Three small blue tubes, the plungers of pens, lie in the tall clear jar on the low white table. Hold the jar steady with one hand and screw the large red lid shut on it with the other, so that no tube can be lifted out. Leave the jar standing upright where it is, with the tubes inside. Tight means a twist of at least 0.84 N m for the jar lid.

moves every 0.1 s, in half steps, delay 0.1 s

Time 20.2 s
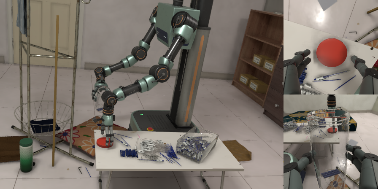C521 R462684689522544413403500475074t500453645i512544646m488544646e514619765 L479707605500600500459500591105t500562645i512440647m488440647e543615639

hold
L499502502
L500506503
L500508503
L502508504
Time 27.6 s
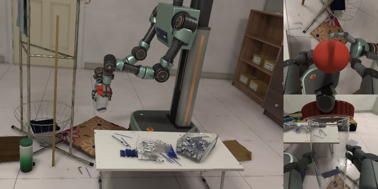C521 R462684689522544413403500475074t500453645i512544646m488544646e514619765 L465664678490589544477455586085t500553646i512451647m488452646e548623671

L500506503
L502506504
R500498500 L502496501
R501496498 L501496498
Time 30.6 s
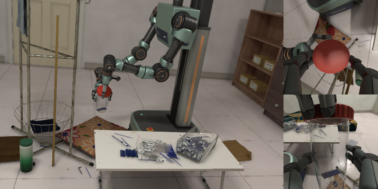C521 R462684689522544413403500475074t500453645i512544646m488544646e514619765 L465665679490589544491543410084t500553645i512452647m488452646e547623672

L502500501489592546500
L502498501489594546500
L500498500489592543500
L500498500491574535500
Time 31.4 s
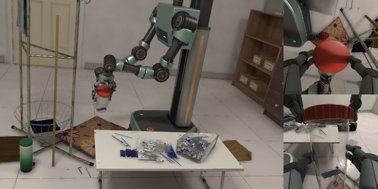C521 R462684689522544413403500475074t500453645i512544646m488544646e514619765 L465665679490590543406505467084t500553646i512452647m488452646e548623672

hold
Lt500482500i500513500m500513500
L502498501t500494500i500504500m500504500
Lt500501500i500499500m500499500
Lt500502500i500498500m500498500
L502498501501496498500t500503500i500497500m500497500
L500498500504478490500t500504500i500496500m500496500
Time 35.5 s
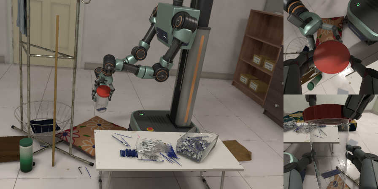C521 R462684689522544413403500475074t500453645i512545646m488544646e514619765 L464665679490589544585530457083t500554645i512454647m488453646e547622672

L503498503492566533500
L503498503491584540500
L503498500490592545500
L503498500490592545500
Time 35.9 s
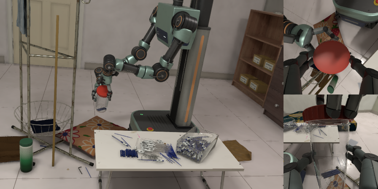C521 R462684689522544413403500475074t500453645i512544646m488544646e514619765 L465665679490589544550542424083t500554645i512454647m488453646e547623673

L504498501489592546500
L504498501488592545500
L502498501490582539500
L502498501492570533500
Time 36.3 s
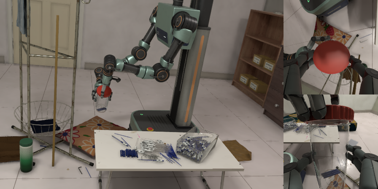C521 R462684689522544413403500475074t500453645i512544646m488544646e514619765 L465665679490590543477540411083t500554645i512454647m488453646e548623673

L503498500495554527500
L503498500497538519500
L503498500498526511500
L503498500498520509500
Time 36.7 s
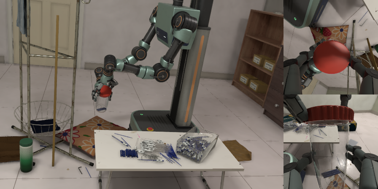C521 R462684689521544413403499476074t500453645i512544646m488544646e514619765 L465665679490590543437528427083t500554645i512454647m488453646e548623673

hold
L502496501499510504500
hold
hold
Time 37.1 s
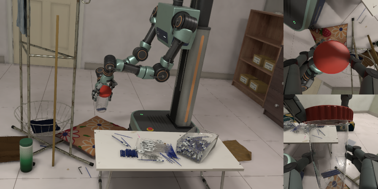C521 R462684689518544412402498479075t500451645i512543646m488543646e516620765 L465665679490590543433526431083t500554645i512454647m488453646e548623673

Rt500529496i500478497m500478497
Rt500510500i500492500m500492500
Rt500499500i500501500m500501500
Rt500499499i500502500m500502500 L503498497
R500494506t500498500i500502500m500502500 L503496487497502503500
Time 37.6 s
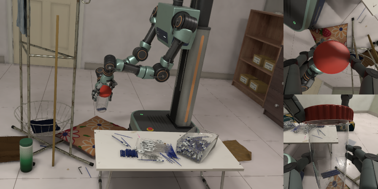C521 R462684689519544412402498478078t500449646i512545646m488544646e516620765 L465665679490590543432525432083t500554645i512454647m488453646e548623673

R498492511t500497500i500503500m500503500 L508494473496496502500
R496488520t500489500i500512500m500513500 L515492447494488500500
R495482527t500484500i500519500m500520500 L520492425492482501500
R494480534t500489500i500516501m500515501 L526490406492476501500
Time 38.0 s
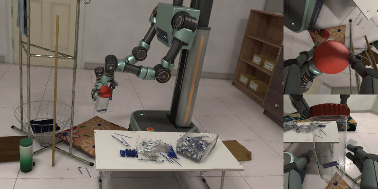C521 R462683691522544413403500476089t500444645i512550646m488551646e515619766 L467664673488590541434523429083t500554645i512454647m488453646e550624669

R491478540i500508500 L530488396492472501500
R491480537m500501500 L531488392490470499500
R492482530 L528488392489470501500
R494488522 L529488390489470501500
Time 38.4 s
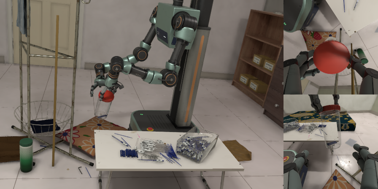C521 R460679699522544413403500475115t500433645i512566646m488566647e516621771 L472662652481593532449518416083t500554645i512454647m488453646e559624652

R498490514 L529488390489472498500
L529490390490472496500
L528494392491470495500
L527498393492470491500
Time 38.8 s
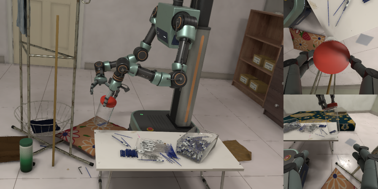C521 R459678702522544413403500475115t500433645i512566646m488565646e517622773 L478661628477595520468512406083t500554645i512454647m488453646e569618633

L528500392492470488500
L527500393492470488500
L527500393492470488500
L528500389492468488500
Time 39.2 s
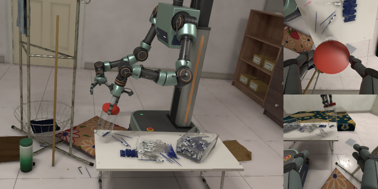C521 R459678702522544413403500475115t500433645i512566646m488565646e517622773 L484661604481598510491508401083t500554645i512454647m488453646e572610620

L526500390492468488500
L528502392493470486500
L525502395493470486500
L523510406494474489500
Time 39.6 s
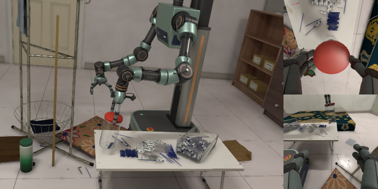C521 R459677702522544413403500475115t500433645i512566646m488565646e517622773 L490662580489599502514503401083t500554645i512454647m488453646e568603612

L520518422495480490500
L516526442498486493500
L509530465500492494500
L504524483501498496500
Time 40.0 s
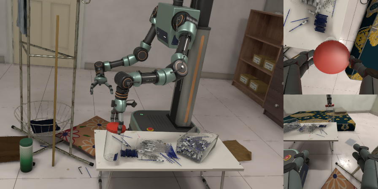C521 R459678702522544413403500475115t500433645i512566646m488565646e517622773 L494666563497600499530500405083t500554645i512454647m488453646e560600610

L501514493
L501506498
L502500501
hold
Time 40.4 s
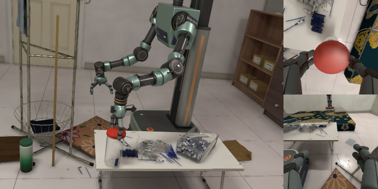C521 R459678702522544413403500475115t500433645i512566646m488565646e517622773 L495671560499600500531500405083t500554645i512454647m488453646e556599611

hold
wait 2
L500494503
hold
hold
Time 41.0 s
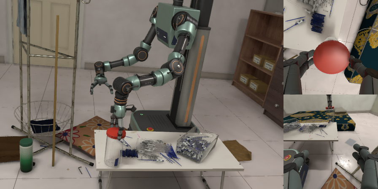C521 R459678702522544413403500475115t500433645i512566646m488565646e517622773 L494670560499600499531500405083t500553645i512454647m488453646e556599611

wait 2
L503498503500498500500
L507498504
L510498504500498500500
L510498504501498498500
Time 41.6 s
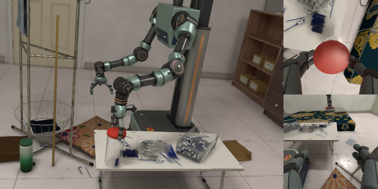C521 R459678702522544413403500475115t500433645i512566646m488565646e517622773 L495671560499600500532500405083t500553645i512454647m488453646e557600611

L510498504501498498500
L510500504500498500500
L510500504498498499500
L512500505498496499500
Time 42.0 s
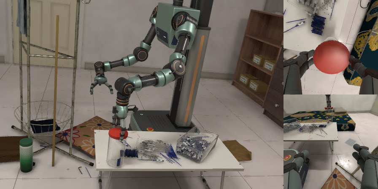C521 R459678702522544413403500475115t500433645i512566646m488565646e517622773 L497671561499600500533500406083t500553645i512454647m488453646e558600610

L509500505
L506504502
L502506501
L500508503
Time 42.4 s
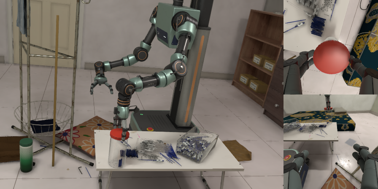C521 R459677702522544413403500475115t500433645i512566646m488565646e517622773 L499672561500600500535500406083t500553645i512454647m488453646e560600610

L502496501
L502496501
hold
hold
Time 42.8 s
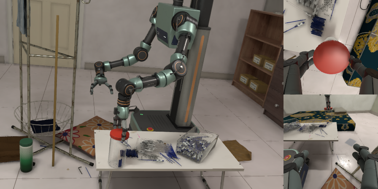C521 R459678702522544413403500475115t500433645i512566646m488565646e517622773 L499672561500600500535500406083t500553645i512454647m488453646e560600611

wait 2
Lt500471498i500523498m500523498
Lt500492500i500507500m500507500
Lt500501500i500499500m500499500
Lt500502500i500498500m500498500
L502490501t500502500i500497500m500497500
L500480503t500503500i500495500m500495500
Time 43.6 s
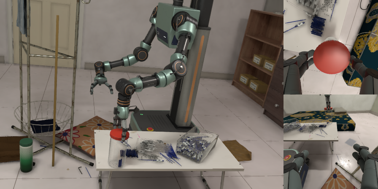C521 R459678702522544413403500475115t500433645i512566646m488565646e517622773 L499672561500600500535500406088t500556645i512452647m488451646e560600611

L503468505499500502500t500511500i500486500m500487500
L506458511495500503500t500513500i500483500m500484500
L510452522488500508500t500509500
L512454535481500513500
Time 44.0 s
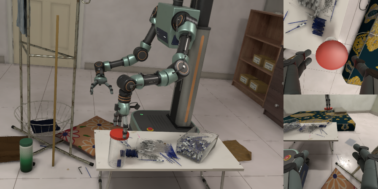C521 R459678702522544413403500475115t500433645i512566646m488565646e517622773 L499667562499600498535498406110t500566645i512439647m488439647e565600609

L517460547477500517500t500500501
L521466555474500517500t500499501
L519470554474500517500t500499500
L516476548478500516500t500499500
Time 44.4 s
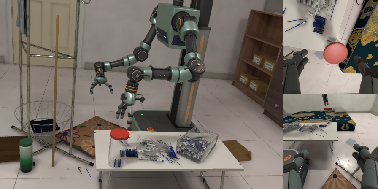C521 R459677702522544413403500475115t500433645i512566646m488565646e517622773 L502659570488598481536486408119t500569646i512433647m488433646e585594605

L510484535487500512500
L506488524492502509500
hold
hold
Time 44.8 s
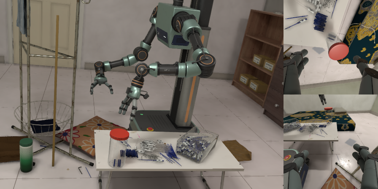C521 R459678702522544413403500475115t500433645i512566646m488565646e517622773 L504655578479593470537479410118t500568646i512433647m488433646e595586602

hold
hold
hold
hold
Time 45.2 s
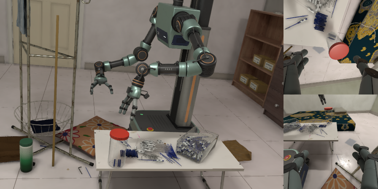C521 R459677702522544413403500475115t500433645i512566646m488565646e517622773 L505655578479593470537479409118t500568646i512433647m488433646e595585601

hold
hold
hold
hold
